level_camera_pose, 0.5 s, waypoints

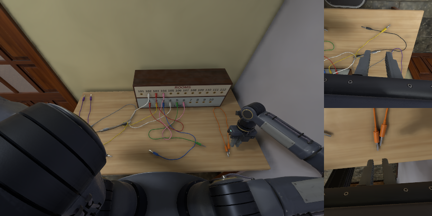R 384 663 272, -1 97 -25, 100 0 -1, 16. L -392 389 194, 1 99 11, -100 0 4, 29. Base. Head 0 52. Camera 772, 0 79 61, 100 0 0
R596666318499597475600500499016 L402597298501599511400500504029 B500500500 E500500

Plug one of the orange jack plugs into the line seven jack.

R596686304500597475600500499016
